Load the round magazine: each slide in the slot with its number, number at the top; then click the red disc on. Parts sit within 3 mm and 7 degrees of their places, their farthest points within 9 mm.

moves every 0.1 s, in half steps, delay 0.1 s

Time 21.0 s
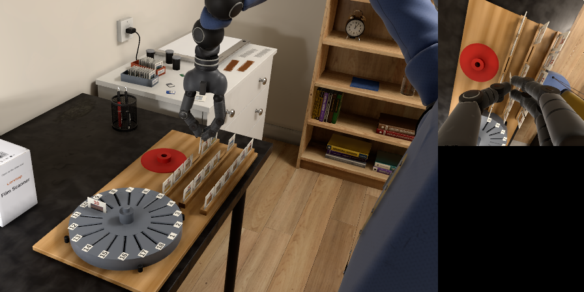C529 R500640517499600498599500487000t500489676i515508678m485509678e589517565

R408498409496454501500e399496438
R408498409496454499500e401498433
R409498411496454499500e404500428
R410498413496456501500e408502422
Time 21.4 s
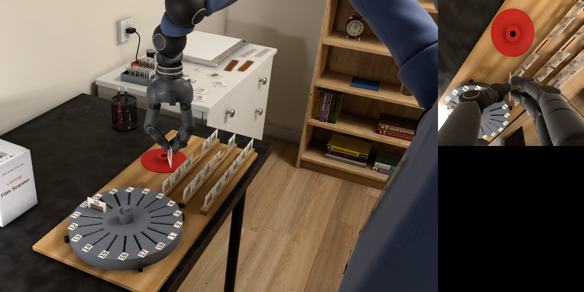C529 R477640495502600496597499526000t500489676i515508678m485509678e566515550

R409496411498456501500
R412500413497456499500
R421506422497462499500
R436514438498468501500
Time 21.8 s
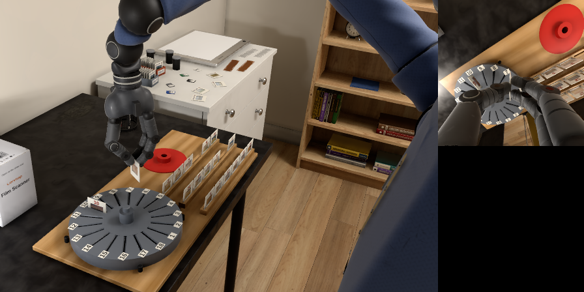C529 R458640476506600495583498556000t500489676i515508678m485509678e546514530

R455520456499476503500
R469524468498484501500
R481526479498490501500
R490522488e484514490
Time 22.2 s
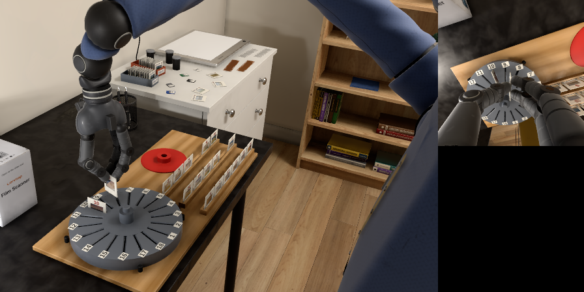C529 R447644466507600495570498571000t500489676i515508678m485509678e535518518

R496514495
R501506496501500502500
R501502497
hold
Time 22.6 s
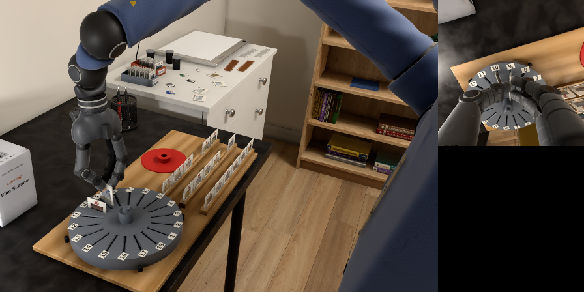C529 R445648464507600495569499573000t500489676i515508678m485509678e533519516

hold
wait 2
R499500498
R499502498
R498506501502502499500
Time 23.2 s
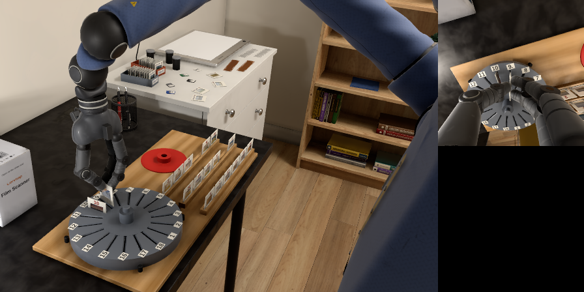C529 R445648465507600495569499573000t500489676i515508678m485509678e533520517

R496506501
R497508499
R501508497504500505500
R505508494507500508500
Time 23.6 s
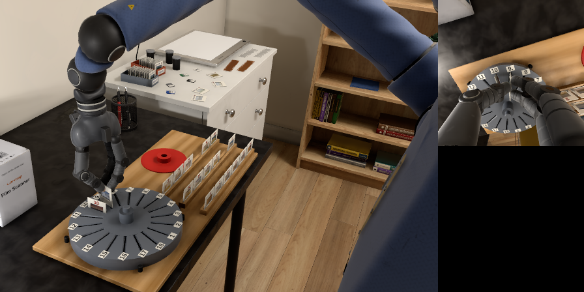C529 R445650465507600495569499572000t500489676i515508678m485509678e532521516

R506506492506500506500
R504508492506500505500
R503510495506500505500
R503510497
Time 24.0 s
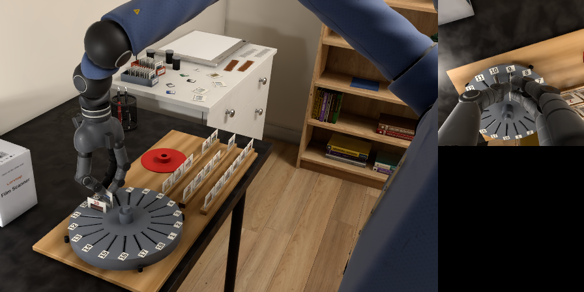C529 R445652464502600500569499572000t500489676i515508678m485509678e532520516

R501510497
R499510498501500502500
R499508498
R501502497
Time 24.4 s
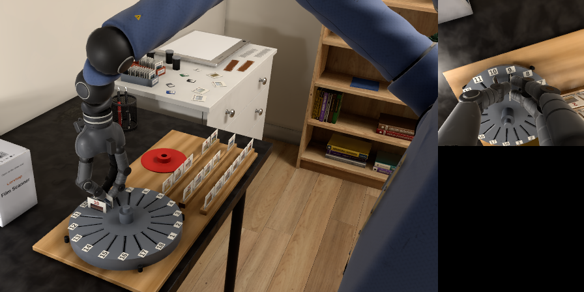C529 R445655464501600501569499572000t500489676i515508678m485509678e531521516

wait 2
Rt500509496i500493497
Rt500504499i500497499m500497499
Rt500499500i500501500m500501500
Rt500498500i500502500m500502500
Rt500497500i500503500m500503500
Rt500496500i500504500m500504500
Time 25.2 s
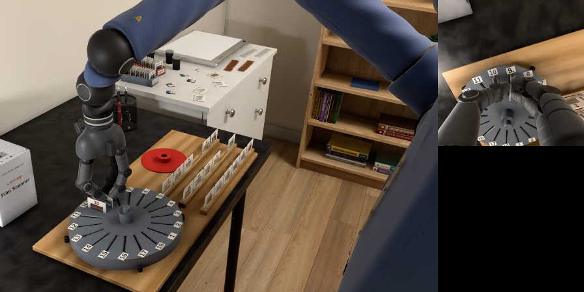C529 R445656464500600501569499572001t500487676i515510678m485511678e531521516

hold
Ri500504500m500504500
Rt500499500
Rt500499500
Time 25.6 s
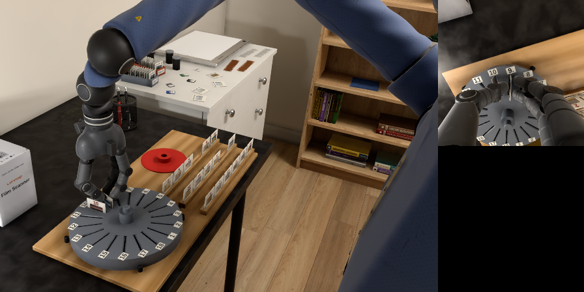C529 R445656464500600501569499572008t500484676i515514678m485515678e531521516

hold
R499494498
R501486497
R509474503500504500500
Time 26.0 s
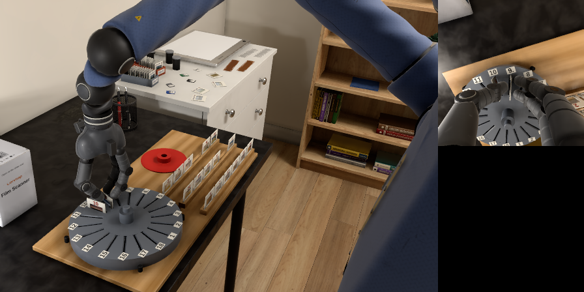C529 R445655464500600501569499572010t500483676i515516678m485516678e531521516

R519466513500510500500
R537468530500520500500
R558476545500530500500
R579486563500542500500e561496581
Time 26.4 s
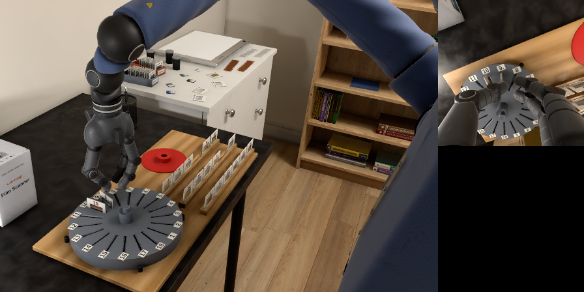C529 R451649469500600501577499564010t500483676i515516678m485516678e536518521

R593494575500550500500e573500592
R599498580500552500500e581506598
R599498582500552500500e586510594
R599498582499552498500e591512589
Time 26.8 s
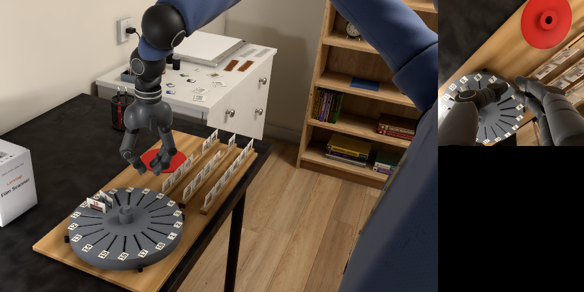C529 R471648486499600500595501532010t500483676i515516678m485516678e553517540

R601498581499554498500e595512583
R599498582502554499500e598514578
R599498580502552499500e603516572
R590500572499548498500e595518562
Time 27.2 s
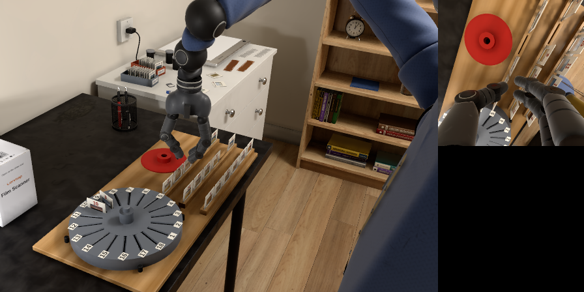C529 R493648504498600500600502492010t500483676i515516678m485516678e574519559

R579502563499542498500e586518553
R562510550502532499500
R544520534502522499500
R525526519501514497500
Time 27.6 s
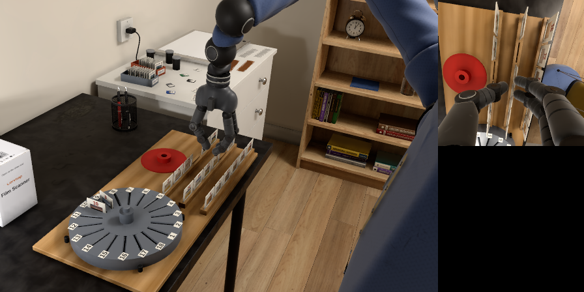C529 R508650517498600500594502465010t500483676i515516678m485516678e594523571

R513526508501508497500
R505522503
R504514499
R501506497
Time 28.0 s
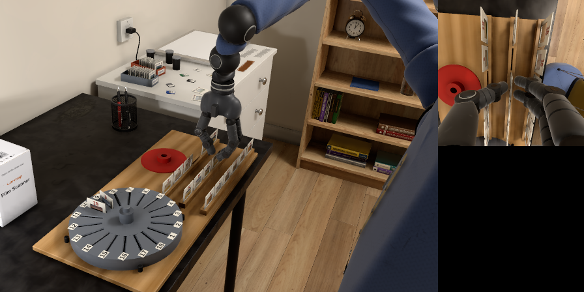C529 R511656520499600500591501460010t500483676i515516678m485516678e596527574

hold
R499498498
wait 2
R501498497t500505500i500495500m500495500
hold
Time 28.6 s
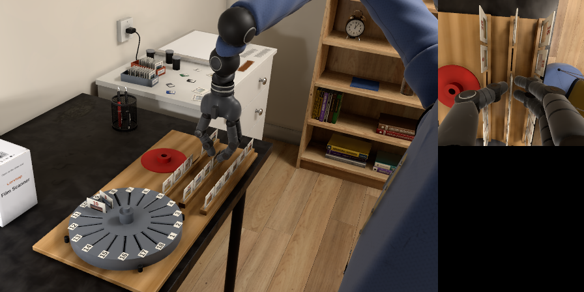C529 R511657520499600500592501460010t500483676i515516678m485516678e595528575

Ri500495500m500495500
Rt500505500i500495500m500495500
R499494498t500505500i500495500m500495500
R499482498t500503499i500498499m500498499
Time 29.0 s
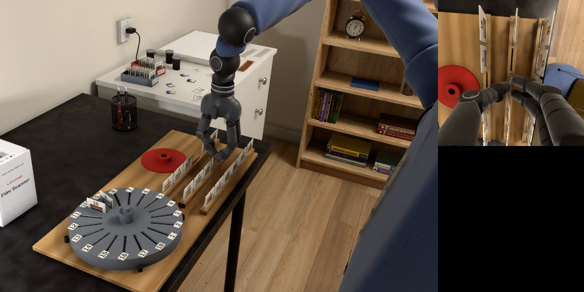C529 R511657520499600500592501460001t500488677i515511678m485511678e595528575

R501464497t500506496i500495497m500495497e515482495
R501444497t500511494i500492495m500492495e522470491
R498434494t500510495i500492496m500492496e521468487
R488440487500496500500t500510496i500492497m500492497e506474486
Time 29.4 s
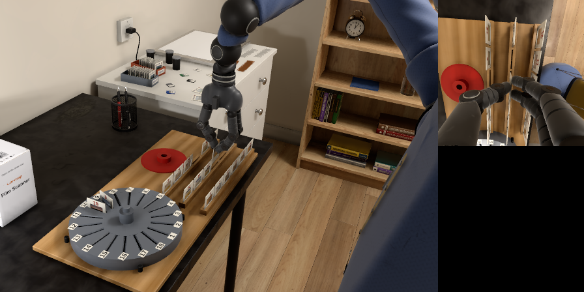C529 R511648520499600501592501460000t500489676i515509677m485509677e598523573

R476456476500490500500e486480483
R456472461497482499500e461484477
R439486448497474499500e438490469
R425494434498468501500e418494461
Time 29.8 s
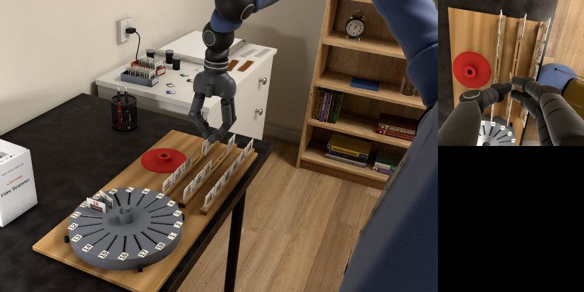C529 R504640514499600499595501469000t500490676i515509678m485509678e595518568

R416496426496464501500e410496455
R413498423496462499500e408498449
R410498421496462499500e409502445
R410498421496462501500e410504440
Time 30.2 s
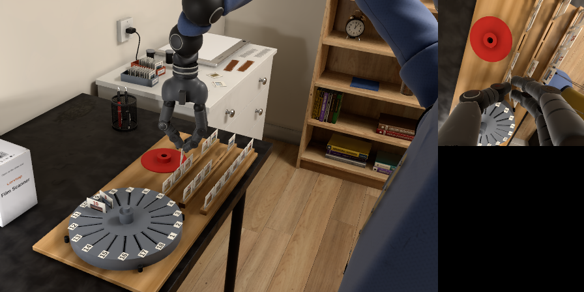C529 R486640498501600497600499496000t500490676i515509678m485509678e576516558

R411496423496462501500e415502437
R413498423496464501500e416504434
R415500424496464499500e419508429
R425504434496468499500e429510434
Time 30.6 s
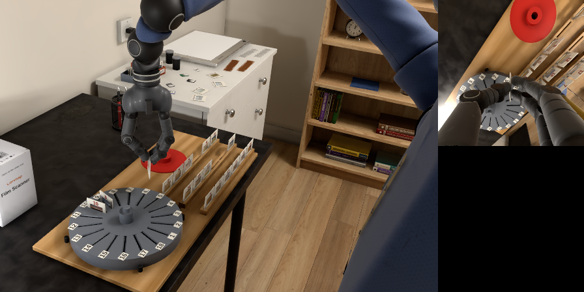C529 R466640481503600494597499524000t500490676i515509678m485509678e556515542

R436512445496474501500
R453520458498480501500
R468526470498486501500
R481524481499492503500
